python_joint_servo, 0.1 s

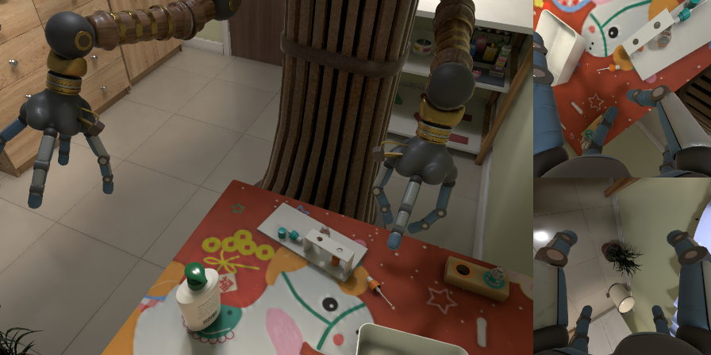R joints 2 4 3 99 0 -73 45, 707 -300 200, 50 -5 -87, 54 -76 35, 195, tips 0 -110 179, 110 0 179, 0 109 179, -110 0 179. L joints -3 -32 15 119 12 -65 81, 396 347 121, 40 2 -92, 5 -100 0, 29, tips 0 24 179, 146 0 157, 0 -24 179, -146 0 157. Torso joints 598. Base. Camera 1004 375 762, -63 -36 -69, -50 87 0
right.servo_j([0.038, 0.078, 0.059, 1.722, -0.005, -1.276, 0.782])
right.gripper.move(0.195)
right.move_thumb(0.000, -0.110, 0.179)
right.move_index(0.110, 0.000, 0.179)
right.move_middle(0.000, 0.109, 0.179)
right.move_ring(-0.110, 0.000, 0.179)
left.servo_j([-0.054, -0.555, 0.270, 2.080, 0.203, -1.138, 1.421])
left.gripper.move(0.029)
left.move_thumb(0.000, 0.024, 0.179)
left.move_index(0.146, 0.000, 0.157)
left.move_middle(0.000, -0.024, 0.179)
left.move_ring(-0.146, 0.000, 0.157)
torso.move(0.598)
base.move(0.000, 0.000, 0.000)

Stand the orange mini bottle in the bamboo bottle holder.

right.servo_j([0.038, 0.077, 0.059, 1.721, -0.005, -1.275, 0.781])
left.servo_j([-0.079, -0.562, 0.175, 2.102, 0.146, -1.132, 1.456])
left.move_index(0.147, 0.000, 0.157)
left.move_middle(0.000, -0.025, 0.178)
left.move_ring(-0.147, 0.000, 0.157)
